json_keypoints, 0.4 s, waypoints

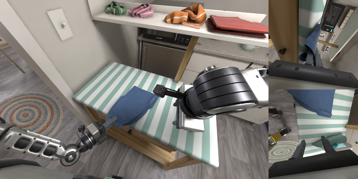R 304 -109 1037, 32 -2 -95, 94 -5 32, 54. L 316 138 882, 81 -57 -15, 15 -5 99, 5. Base. Head 9 49. Camera 117 12 1353, 65 10 -75, 15 -99 0
{"right": {"points": [265.0, -107.0, 1150.2, 269.0, -107.6, 1024.8, 338.6, -111.1, 1048.6]}, "left": {"points": [218.3, 206.4, 899.6, 317.4, 137.9, 894.1, 313.8, 139.1, 869.8]}, "base": [0.0, 0.0, 0.000], "head": [0.149, 0.850]}

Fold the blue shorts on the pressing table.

{"right": {"points": [264.9, -107.1, 1150.0, 268.9, -107.7, 1024.6, 338.5, -111.2, 1048.4]}, "left": {"points": [235.2, 200.1, 944.4, 331.8, 133.3, 917.8, 325.8, 135.3, 898.8]}, "head": [0.149, 0.849]}
